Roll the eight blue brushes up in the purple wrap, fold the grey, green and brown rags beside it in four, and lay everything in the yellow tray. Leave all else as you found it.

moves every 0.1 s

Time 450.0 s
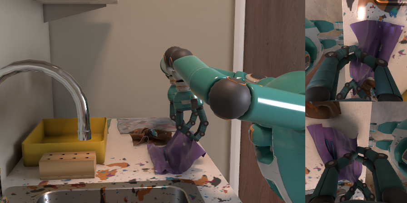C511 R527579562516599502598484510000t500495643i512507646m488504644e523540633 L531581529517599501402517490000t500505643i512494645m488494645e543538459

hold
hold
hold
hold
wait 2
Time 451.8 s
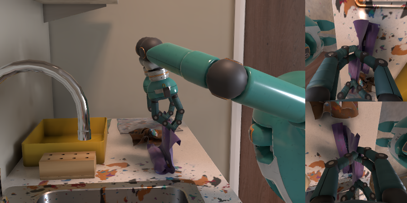C511 R508570560525597502596475510000t500496643i512507646m488502644e524529625 L513572527525597503404525489000t500505643i512494645m488494645e542528466

R482501498501500498500e499498488 L482500498500500498500e497497511
R482501498501500498500e500494487 L482501498500500498500e498495512
R482502498500500498500e499498487 L483503498500500498500e496499512
R483502498500500498500e498502487 L483503498
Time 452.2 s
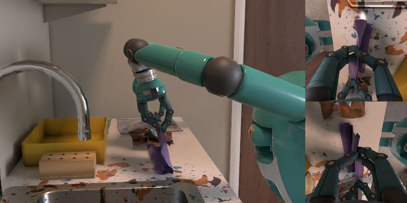C511 R500571559528596503595472510000t500496643i512507646m488502644e523529619 L505572526528596503405528489000t500505643i512494645m488494645e541528471

R484504499 L483504499500500499500
R485507499500500499500 L485506499500500498500
R487506499500500499500 L488506499
R490506499 L490505499e497501508
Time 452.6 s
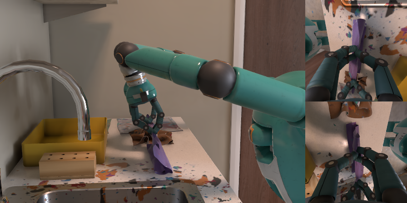C511 R494573559530595503595470510000t500496643i512507646m488502644e522531614 L499574526530595503405530489000t500505643i512494645m488494645e538530476

R494503499 L494503498500500500500e499498505
hold
hold
hold
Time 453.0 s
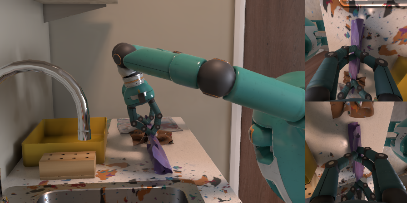C511 R493573558530595503595470510000t500496643i512507646m488502644e522532613 L498575525530595503405530489000t500505643i512494645m488494645e538529478

hold
hold
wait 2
R500501500 L499501500
R495503500 L495503500
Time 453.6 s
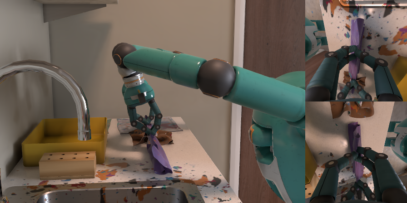C511 R493574558530595503595470510000t500496643i512507646m488502644e522532613 L498575525530595503405530489000t500505643i512494645m488494645e538529477

R491506499 L491506500
R488509499500500501500 L488509499500500501500
R487511498 L487510498500500502500
R488510498500500502500 L488510499500500502500
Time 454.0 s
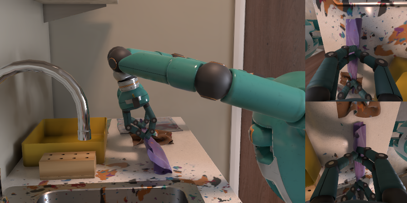C511 R488577558529596503595470510000t500496643i512507646m488502644e521534610 L493578525529596503405529489000t500505643i512494645m488494645e537532480

R490510499500500503500 L490511499500500502500
R492511499500500503500 L492511499499500503500
R492512499500500503500 L493511499499500503500
R493511500499500503500e499500501 L493511500500500503500
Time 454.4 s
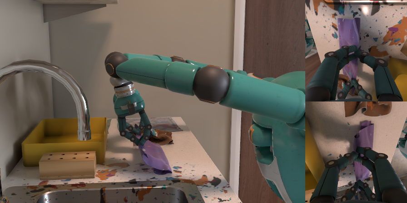C511 R484582557525597503596474510000t500496643i512507646m488502644e521537608 L489583524525597503404525489000t500505643i512494645m488494645e536534481

R495512500499500503500 L494512499500500503500
R496512500500500503500 L495512500500500503500
R496513499500500503500 L496513499500500503500
R497512499499500504500 L497512499500500504500
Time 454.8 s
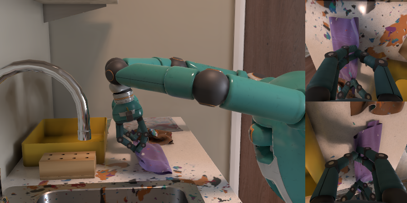C511 R482587557521598502597479510000t500496643i512507646m488502644e520538610 L487589524521598503403521489000t500505643i512494645m488494645e535536480

R499511500499500504500 L499511500500500504500
R500510500499500503500 L500511500499500504500
R500510500500500503500 L499511500499500503500
R500510500500500504500 L500510500500500503500
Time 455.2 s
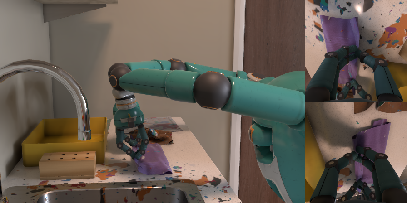C511 R482592557516599501598484511000t500496643i512507646m488502644e520539613 L486594524515599502402516489000t500505643i512494645m488494645e536537477

R500510500499500504500 L501508500500500504500
R501508500499500503500 L501507500500500504500
R501505500500500503500 L501506500500500503500
R501503500 L500503500
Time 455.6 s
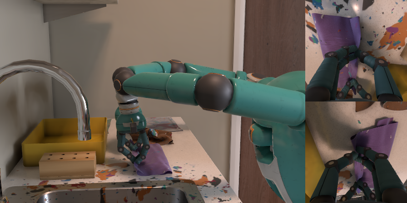C511 R482596557510599501599490511000t500496643i512507646m488502644e520540616 L487597524510599501401510489000t500505643i512494645m488494645e537538474

hold
hold
L500500500
R499500500
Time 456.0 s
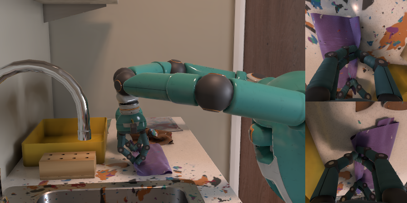C511 R482596557510600501599490511000t500496643i512507646m488502644e520540616 L486597524510599501401510489000t500505643i512494645m488494645e537538474

R497502500500500502500 L498502500500500502500
R496504500499500503500 L495504499499500504500
R496503500499500503500 L496503499499500504500
R496502500500500503500 L497502500500500503500
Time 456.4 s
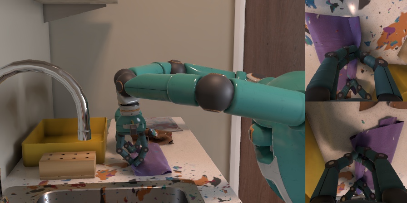C511 R480597557506600500599494511000t500496643i512507646m488502644e520540617 L485598524505600501401505489000t500505643i512494645m488494645e537538474

R497502500500500503500 L497501500500500502500
R498501499500500502500 L498502500500500502500
R499501500 L499501500
R500500500500500501500
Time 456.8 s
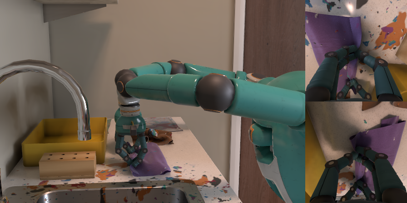C511 R479598557503600500599497511000t500496643i512507646m488502644e520540617 L484599524503600501401503489000t500505643i512494645m488494645e537538473

hold
hold
hold
hold
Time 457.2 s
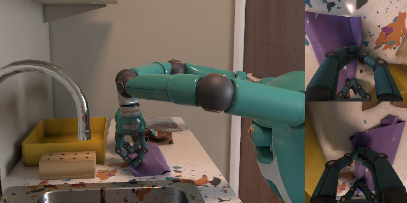C511 R479598557503600500599497511000t500496643i512507646m488502644e520540618 L484599524503600501401503489000t500505643i512494645m488494645e537538473

hold
hold
Rt500504498i500494498m500499500 L499500500t500494497i500504498m500504498
R499500500t500496500i500501499m500506501 Lt500502500i500497500m500498500
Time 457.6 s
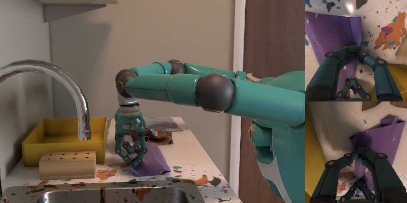C511 R479598557503600500599497511000t500496643i512507646m488502644e520540618 L484599524503600501401503489000t500505643i512494645m488494645e537538473

R499500500500500501500t500489502i500507501m500512503 L500500500500500501500t500510502i500491501m500491501
Rt500487503i500509501m500513503 L500500500t500512502i500490501m500490501
R500500500500500501500i500508501 L500499500500500501500m500492502
R500497500 L500496500499500501500t500504501m500496501
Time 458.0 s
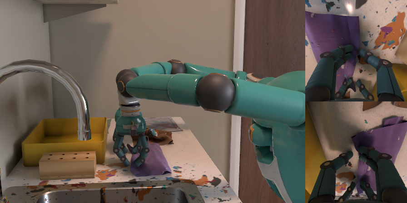C511 R479597557501600500599499511014t500483646i512515646m488514647e520540618 L484599524501600501401501489015t500517645i512485646m488485646e537537473

R501493500500500501500t500499500m500502500 L500493500499500501500
R501490500e502492501 L501490500500500501500
R501489500499500502500t500501500m500499500e502490502 L502489500t500498500i500502501m500502500
R504489500t500504498i500497499m500496499 L504489500500500502500t500496499i500502500m500503499
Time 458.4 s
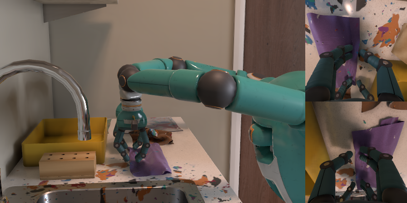C511 R479593557499600499599501511015t500484646i512516646m488515647e521537619 L484594524500600500401500489015t500516646i512484647m488485647e538535472

R507490501500500503500t500502500i500498500m500499500 L507490501500500503500t500498500i500502500m500502500
R509492501500500503500t500504499i500498499m500497499 L509492501500500504500
R510493501499500504500t500501501i500498501m500497501 L510493501500500504500t500497500i500504500m500503500
R511498501500500504500t500503501i500497501 L511498501499500504500t500497499i500502499m500502499
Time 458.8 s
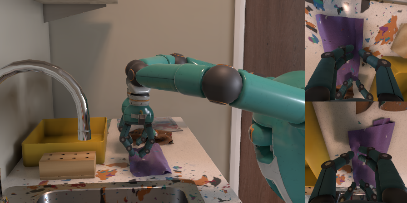C511 R483590557494600499599506511009t500487645i512514646m488512647e522534623 L488591524494600500401494489009t500513645i512487646m488487646e540532468

R511502501500500503500i500497501 L511503501499500503500t500493497i500505498m500505498
R510504502500500503500t500503499i500498499m500497499 L510504501500500503500t500499500i500501500m500501500
R509504501499500502500t500501500i500498500m500499500 L508504501500500503500t500496499i500503500m500503500
R506503500499500501500 L505503501t500493497i500506498m500505498
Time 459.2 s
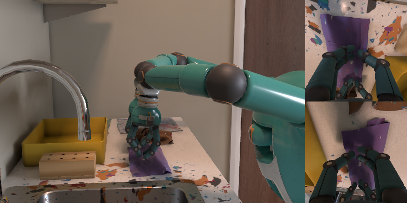C511 R488591558490599498599510511004t500489645i512511647m488510647e523534627 L492593525489599499401489489002t500509644i512490646m488490646e542531465

Lt500501500i500499500m500499500
Ri500499500 Lt500498500i500502500m500502500
Lt500503502i500498501m500498501
R500500500t500496500i500503500m500503500 Lt500500501i500501500m500501500
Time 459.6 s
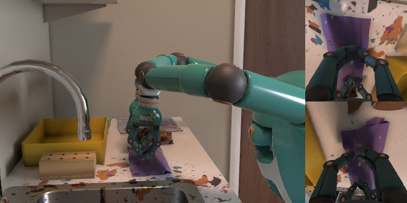C511 R488591558490599498599511510004t500489646i512510647m488510647e523534627 L492593525489599499401489489000t500508644i512492645m488491645e542531465

Rt500488500i500512500m500512500 L500499500500500499500t500508501i500493501m500493501
R501499500501500499500t500480500i500520500m500520500 L501499500500500498500t500521502i500480502m500480502
R502499500501500498500t500476500i500524500m500524500 L501499500500500498500t500529501i500474501m500474501
R502498500500500497500m500518499 L501499500501500498500t500523500i500478500m500478500
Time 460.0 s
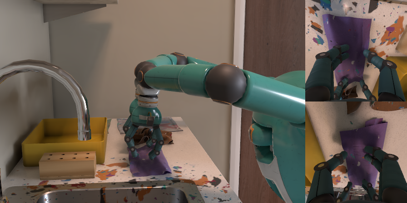C511 R488591558492600499599508511048t500467646i512531647m488531647e523534626 L493592525492600499401491489043t500531646i512471647m488471647e542531465

R503498501500500497500 L502498501501500497500
R503498500500500497500 L502498500500500496500
R503498500501500496500 L502498500500500496500
R503498500501500496500 L502498500500500496500i500499500
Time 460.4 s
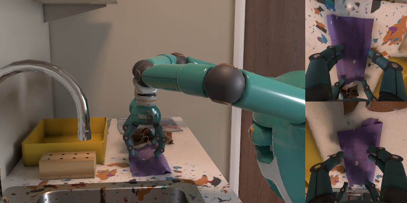C511 R490590558497600500599503511060t500461646i512537647m488538646e522534626 L494592525497600500401497489059t500539645i512463647m488462647e541531466

R504498500500500496500 L502498501500500496500
R504498500500500496500 L502498501500500496500
R504498500501500496500 L502498501501500496500
R504498500501500496500 L503498500501500496500
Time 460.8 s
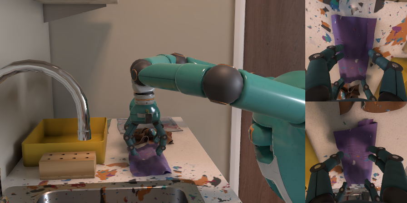C511 R492589558503600500599497511060t500461646i512538647m488538646e522534625 L495591526503600501401503489060t500539645i512463647m488462647e540532468

R504498500500500496500 L502498500500500496500
R503498500500500495500 L502498501500500496500
R503498500501500496500 L503498501500500496500
R503498500501500496500 L502498500501500496500
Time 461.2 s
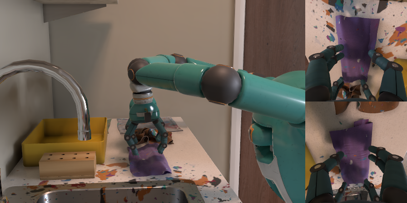C511 R493588558510600501599490511060t500461646i512538647m488538646e522535623 L496590526509600501401509489060t500539645i512463647m488462647e540532469

R503498500500500496500 L502499500501500496500
R503500500500500497500t500496500i500504500m500504500e500498499 L502499500500500497500t500504500i500495500m500496500
R503501501501500497500t500488500i500513500m500512500 L502500501500500497500t500512500i500487500m500487500
R502500501501500497500t500481500i500520500m500519500 L502500501500500497500t500519500i500480500m500480500
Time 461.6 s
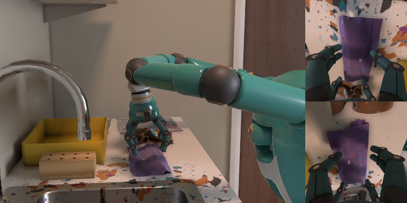C511 R495588558515599502598485511075t500453646i512545647m488546647e522534622 L497589526515599502402515489075t500547645i512454647m488454647e539533470

R502501500500500497500 L502501500500500497500m500484500
R502500500500500497500 L502501500500500497500t500509500
R502501500500500497500 L502501500501500497500
R502501500500500497500 L502501500501500497500i500499500
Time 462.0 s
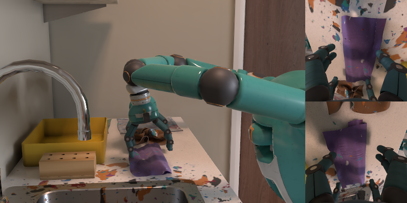C511 R496589558519598502598481511099t500442646i512558647m488557646e521535621 L498590526519598503402519489099t500559646i512442647m488442647e539534471

R502501500501500497500 L502501500500500497500
R502502500501500497500 L502502500500500497500
R501502500500500497500 L502502500500500497500
R501502500500500497500 L501502500500500497500
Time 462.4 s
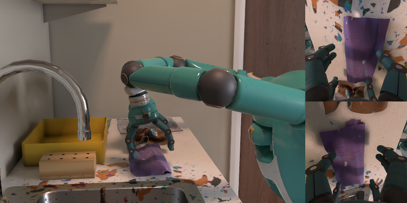C511 R496589558524597502597476510099t500441646i512558647m488557646e521536620 L499590526523597503403524489100t500559646i512442647m488442647e538535472

R502502501 L501502500500500497500
R502502501500500498500 L502502500
R501501500500500498500 L501501500500500499500
R501502500 L501502500500500499500
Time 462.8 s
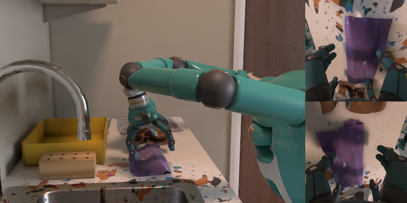C511 R497590558527596502596473511099t500441646i512558647m488557646e521537620 L499591526526596503404526489100t500559646i512442647m488442647e538535472

R500504500500500499500 L501504500500500499500
R500506500 L500506500
R500507500 L499507500
R500508500 L500508500
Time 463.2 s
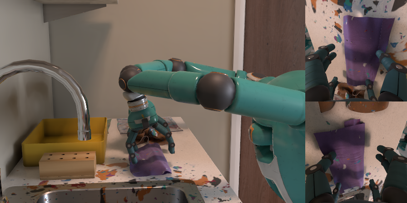C511 R497593558527596502596473510099t500441646i512558647m488557646e520539620 L500594526527596503404527489100t500559646i512442647m488442647e537537472

R500507500 L500507500
R500506500 L500506500
hold
hold
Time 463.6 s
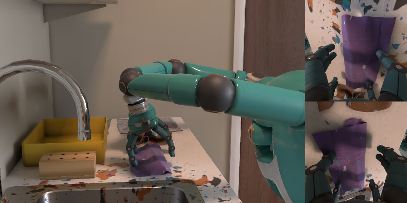C511 R497594558527596502596473510099t500441646i512558647m488557646e520540620 L500596526527596503404527489100t500559646i512442647m488442647e537538472

R500501500
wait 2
L500501500
Rt500499499
L500502500
hold
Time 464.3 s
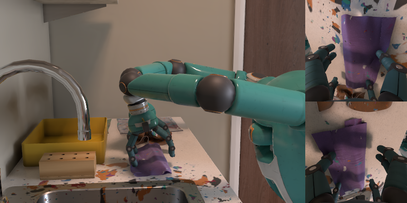C511 R497594558527596502596473510100t500441645i512558647m488557646e520540620 L500596526527596503404527489100t500559646i512442647m488442647e537538472

R497501500 L498501500
R495501499 L496501500
R494501499 L495502499
R494502499 L495502499
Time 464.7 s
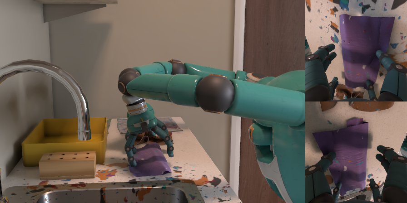C511 R496595558527596502596473510099t500441645i512558647m488557646e520540619 L498596526526596503404527489099t500558646i512442647m488442647e537538473

R494502499t500499501 L495502499
R493502500 L495503499t500502500
R493503500 L494503499
R493503500 L494503499
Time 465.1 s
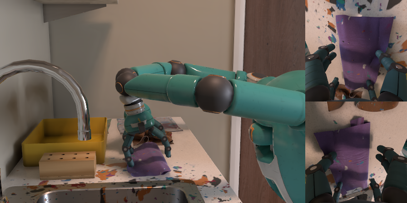C511 R493595558526596502596473511098t500443646i512558647m488557646e520541617 L496596526526597503404526489099t500558646i512442647m488442647e536539474

R493503500t500497500 L494503499
R493503499t500496500 L494503499
R494503499 L495503499t500503500
R494503499t500496499 L495503499
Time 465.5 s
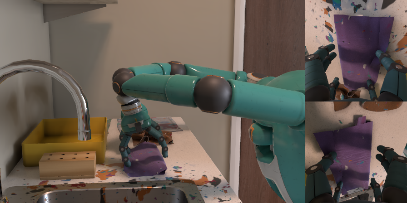C511 R490594557526596502596474511098t500442646i512558647m488557646e520541615 L494596526526597503404526489099t500558646i512442647m488442647e536539476

R495503500t500496499 L496503499
Rt500496499 Lt500503499
hold
Lt500503499
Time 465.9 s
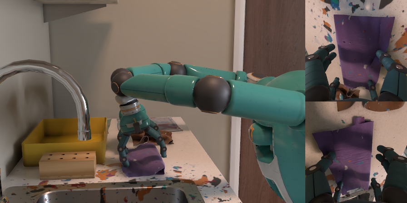C511 R489595557526596502596474510100t500441645i512558647m488557646e519542614 L493596526526597503404526490100t500559645i512442647m488442647e535539477

Lt500503500
hold
hold
hold
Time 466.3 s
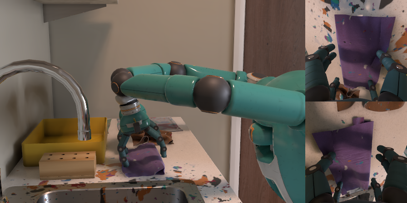C511 R489595557526596502596474510100t500440645i512558647m488557646e519542614 L493596526526597503404526490101t500560645i512442647m488442647e536539477

hold
Lt500502500
hold
hold
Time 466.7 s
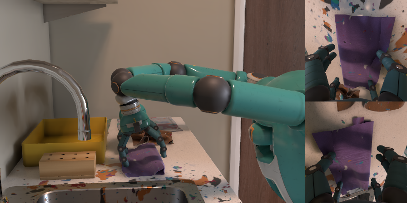C511 R489595557526596502596474510100t500440645i512558647m488557646e519542614 L493596526526597503404526489101t500560645i512442647m488442647e536539477

hold
Rt500498500 Lt500501500
hold
hold
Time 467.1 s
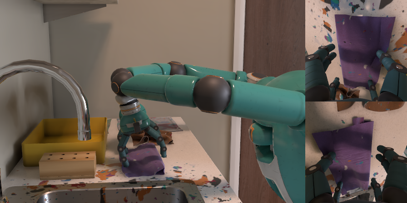C511 R489595557526596502596474510100t500440645i512558647m488557646e519542614 L493596526526597503404526489101t500560645i512442647m488442647e536539477

hold
hold
hold
hold
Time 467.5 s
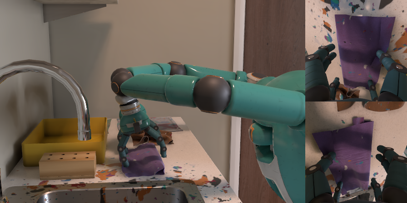C511 R489595557526596502596474510100t500440645i512558647m488557646e520542614 L493596526526597503404526490101t500560645i512442647m488442647e536539477

hold
Lt500501500
Rt500499500
hold
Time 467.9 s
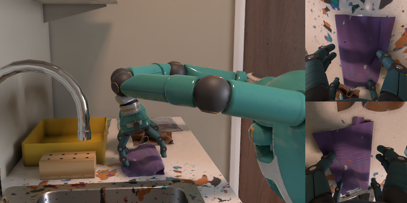C511 R489595557526596502596474510100t500441645i512558647m488557646e520542614 L493596526526597503404526490101t500560645i512442647m488442647e536539477

hold
hold
R501500500501500501500 L500499501500500500500
R502496499501500502500 L501495502500500501500
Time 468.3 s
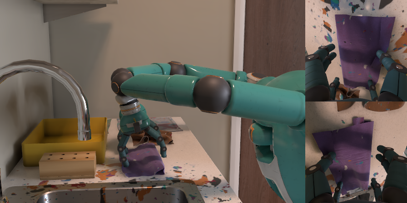C511 R489595557525597503596474510100t500440645i512558647m488557646e520541615 L493596526525597503404526490101t500560645i512442647m488442647e536539476

R503492498500500503500 L502491503500500502500t500500501
R504489498500500503500t500501500 L504488504500500503500t500499500
R508489500500500502500 L509488503
R513489501 L514489502
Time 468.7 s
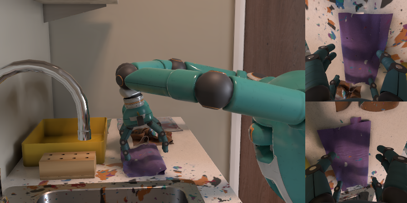C511 R491590557521598503597479510100t500440645i512558647m488557646e520539617 L495591527522598503403522490100t500559646i512442647m488442647e537536475

R517490501 L518491502
R519492502 L520492502
R521496502 L522496502
R522499503 L523500502
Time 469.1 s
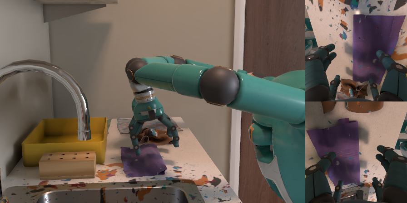C511 R500587558521598503597479510100t500441645i512558647m488557646e521536622 L504588528522598503403522489100t500559645i512442647m488442647e539533470

R521501503e502496512 L522501502
R518502502e502497509 L519502502
R512503501e501499506 L512503501
R506505500 L505504501
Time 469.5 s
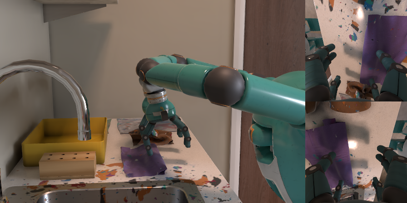C511 R507588558521598503597479510100t500441645i512558647m488557646e522535626 L512589529522598503403522490100t500559645i512442647m488442647e541533466

R503507500 L502507500
R502507501 L502508500
R502506501 L502506500
R501505500 L501505500
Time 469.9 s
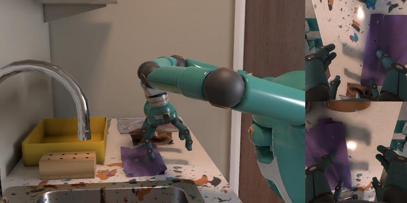C511 R508590559521598503597479510100t500441645i512558647m488557646e522537626 L513592529522597503403522489100t500559645i512442647m488442647e541534465

R500503500
L500501500
hold
hold
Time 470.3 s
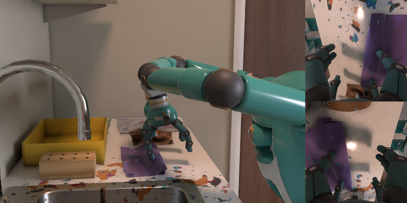C511 R508591559521598503597479510100t500441645i512558647m488557646e522537626 L513592529522597503403522489100t500559645i512442647m488442647e541534465

hold
hold
L500501500
R500501500
R500502500 L500502500
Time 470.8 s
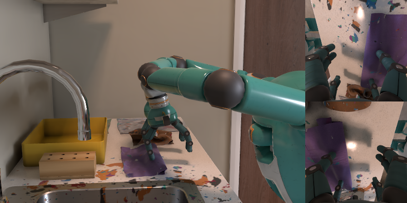C511 R508591559521598503597479510100t500441645i512558647m488557646e522537626 L513592529522597503403522489100t500559645i512442647m488442647e541534465

R501503500 L501502500
R502502500 L502502500
R504501501 L504502500
R506500501 L505501501
